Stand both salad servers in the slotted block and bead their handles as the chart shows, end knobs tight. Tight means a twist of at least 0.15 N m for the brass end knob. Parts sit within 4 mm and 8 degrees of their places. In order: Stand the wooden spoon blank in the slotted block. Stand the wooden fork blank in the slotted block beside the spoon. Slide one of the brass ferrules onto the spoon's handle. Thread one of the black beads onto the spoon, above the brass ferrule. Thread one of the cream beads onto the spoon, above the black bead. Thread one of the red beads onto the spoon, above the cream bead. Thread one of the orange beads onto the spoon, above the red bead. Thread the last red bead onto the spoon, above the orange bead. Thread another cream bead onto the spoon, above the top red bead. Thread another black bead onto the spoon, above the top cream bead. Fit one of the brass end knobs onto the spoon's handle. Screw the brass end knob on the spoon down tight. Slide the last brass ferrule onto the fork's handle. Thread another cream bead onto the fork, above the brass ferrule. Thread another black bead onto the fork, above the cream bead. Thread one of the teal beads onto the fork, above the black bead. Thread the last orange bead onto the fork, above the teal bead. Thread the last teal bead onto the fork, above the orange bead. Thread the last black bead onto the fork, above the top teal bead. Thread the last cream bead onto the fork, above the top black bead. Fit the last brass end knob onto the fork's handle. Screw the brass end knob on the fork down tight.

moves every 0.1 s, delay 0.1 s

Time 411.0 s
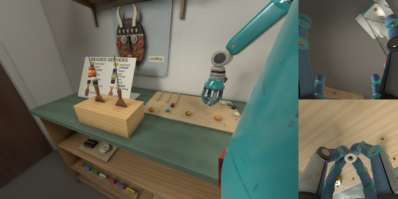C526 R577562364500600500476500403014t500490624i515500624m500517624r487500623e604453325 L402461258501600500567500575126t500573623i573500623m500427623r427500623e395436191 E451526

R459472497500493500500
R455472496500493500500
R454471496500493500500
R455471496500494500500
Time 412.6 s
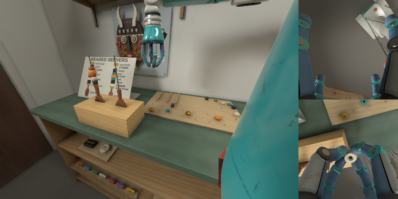C526 R501515358500600500517500401014t500490624i515500624m500517624r487500623e572460345 L402461258501600500567500575126t500573623i573500623m500427623r427500623e396436191 E451526

R455474495500486501500
R454476495500489500500
R453478495501493500500
R451481495501495500500
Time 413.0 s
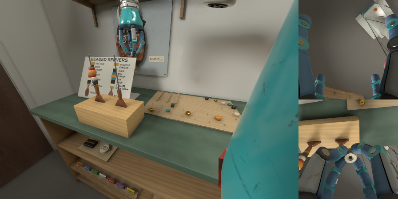C526 R478503356500600499534499406014t500490624i515500624m500517624r487500623e546459348 L402461258501600500567500575126t500573623i573500623m500427623r427500623e396436191 E451526

R450483495500496500500
R451487495500496500500m501485494
R454490496501496501500m501485494
R460493496501497501500t500512494i484501492m501484493r512501494
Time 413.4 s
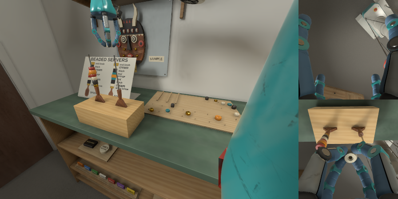C526 R459497355500600499539499408014t500490624i515500624m500517624r487500623e529458344 L402461258501600500567500575126t500573623i573500623m500427623r427500623e396436191 E451526

R467495496500498500500t500513493i482501491m501482491r514501493
R474497497500498500500i481501490m501481490r515501492
R481498498i482501490m501481490r515501492
R490498499501499501500i482501490m501481491r514501492
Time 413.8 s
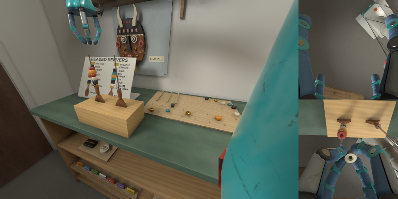C526 R444496353501600499543499410014t500490624i515500624m500517624r487500623e512457337 L402461258501600500567500575126t500573623i573500623m500427623r427500623e396436191 E451526

Ri482501490m502482491r514501492
Ri482501490m502482491r514501492
Ri482501490m502482491r514501492
R501500499i482501490m502482491r514501492
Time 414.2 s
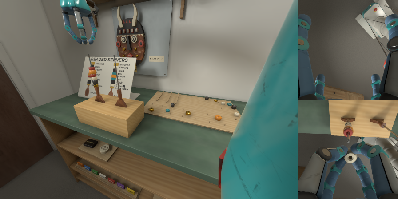C526 R441496353500600500544500410014t500490624i515500624m500517624r487500623e509457335 L402461258501600500567500575126t500573623i573500623m500427623r427500623e396436191 E451526

R500504500i482501490m502482491r514501492
R500508501i482501490m502482491r514501492
R500511501i482501490m502482491r514501493
R500513501i482501490m502482491r514501493
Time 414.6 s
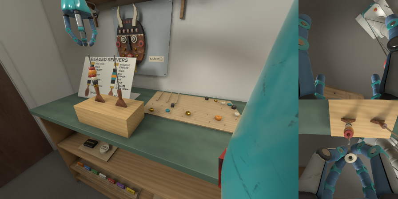C526 R441498354500600500544500410014t500490624i515500624m500517624r487500623e509458335 L402461258501600500567500575126t500573623i573500623m500427623r427500623e396436191 E451526

R500512500i482501490m502482491r514501493
R501511499i482501490m502482491r514501492
R501511499i482501490m502482491r514501492
R500512499i482501490m502482491r514501492
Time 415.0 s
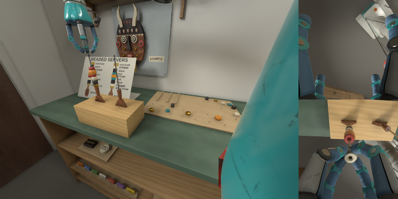C526 R440504354500600500544500410014t500490624i515500624m500517624r487500623e510462336 L402461258501600500567500575126t500573623i573500623m500427623r427500623e396436191 E451526

R500515499i482501490m502482491r514501492
R501518500i482501490m502482491r514501492
R501517500i482501490m502482491r514501492
R501514500i482501490m502482491r514501492
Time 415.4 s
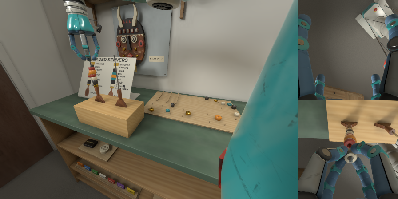C526 R440511354500600500544500410014t500490624i515500624m500517624r487500623e510465337 L402461258501600500567500575126t500573623i573500623m500427623r427500623e396436191 E451526

R500507499i482501490m502481491r514501492
Rt501513493i482501490m502481491r514501492
R501499499t501513493i482501490m502481491r514501493
Rt501513493i482501490m502481491r514501493
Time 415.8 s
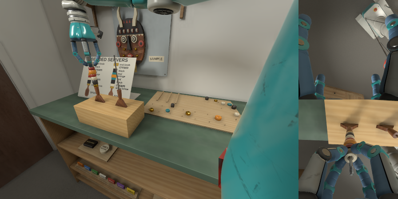C526 R440515354500600500544500410014t500490624i515500624m500517624r487500623e511467338 L402461258501600500567500575126t500573623i573500623m500427623r427500623e396436191 E451526

Rt501513493i482501490m502481491r514501493
Rt501513493i482501490m502481490r514501492
Rt500507497i490501496m501490496r507501497
R501497499t500501500i499500500m500499500r501500500
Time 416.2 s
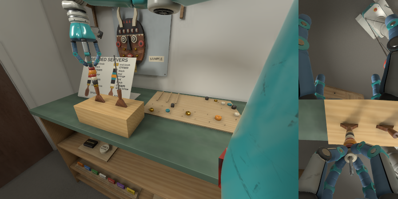C526 R440515354500600500544500410014t500490624i515500624m500517624r487500623e511467338 L402461258501600500567500575126t500573623i573500623m500427623r427500623e396436191 E451526

R501493499t500498500i501500500m500501500r498500500
R501487499t500497500i502500500m500503500r497500500
R501478500t500496499i503500499m500503499r496500499
R501470499t500490499i507500499m500507499r493500500
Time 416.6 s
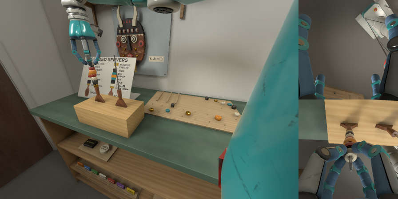C526 R440512354500600500544500410019t500487624i517500624m500519625r485500623e511464337 L402461258501600500567500575126t500573623i573500623m500427623r427500623e396436191 E451526

R506466502t500484499i515500499m500514499r485500500
R516465510t500482499i516500499m500515499r483500500
R529474519t500488500i511500500m500509500r488500500
R539489525500499500500t500494500
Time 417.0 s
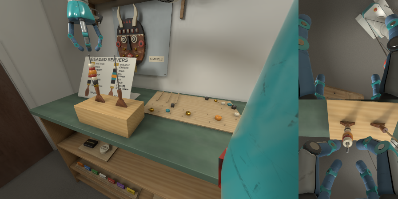C526 R445498357500600500544500410048t500470623i530500623m500532623r471500623e515458339 L402461258501600500567500575126t500573623i573500623m500427623r427500623e396436191 E451526

R544505526
R544517522500499500500
R542526517500498500500
R541531513
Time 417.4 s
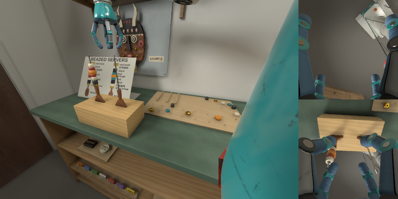C526 R461501367499600500545501411054t500467623i533500623m500534624r467500623e529460345 L402461258501600500567500575126t500573623i573500623m500427623r427500623e396436191 E451526

R541533511
R540534510500499500500
R540534508
R541534506
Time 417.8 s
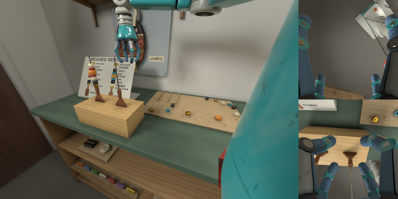C526 R478515372500600501547501411054t500467623i533500623m500534624r467500623e547466349 L402461258501600500567500575126t500573623i573500623m500427623r427500623e396436191 E451526

R541534505499499500500
R541533503499498500500
R541533502
R542534501500499500500e531500494
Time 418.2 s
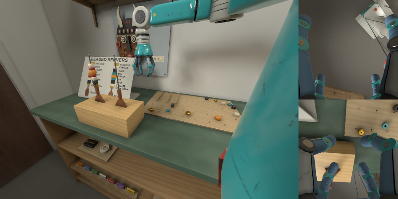C526 R498532374500600500548500412054t500467623i533500623m500534624r467500623e567471348 L402461258501600500567500575126t500573623i573500623m500427623r427500623e396436191 E451526

R542534500e529500493
R541533500500499500500
R540533500
R539531501500499500500
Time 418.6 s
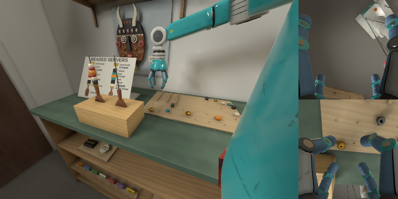C526 R514546375500600500549500413054t500467623i533500623m500534624r467500623e577471346 L402461258501600500567500575126t500573623i573500623m500427623r427500623e396436191 E451526

R536528501500499500500
R531524500
R524519500
R518515500500499500500
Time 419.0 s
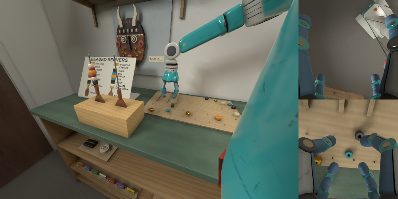C526 R529559375500600500550500414054t500467623i533500623m500534624r467500623e584472343 L402461258501600500567500575126t500573623i573500623m500427623r427500623e395436191 E451526

R512509500
R506503499
hold
hold
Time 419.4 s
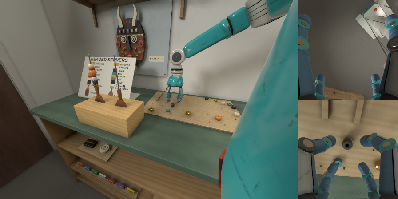C526 R534563375500600500551500414054t500467623i533500623m500534624r467500623e587472342 L402461258501600500567500575126t500573623i573500623m500427623r427500623e396436191 E451526

hold
R499504500500497500500t500506500i494500500m500494500r505500500
R499511499500494500500
R499516498500493500500t500506500m500494500r505500500
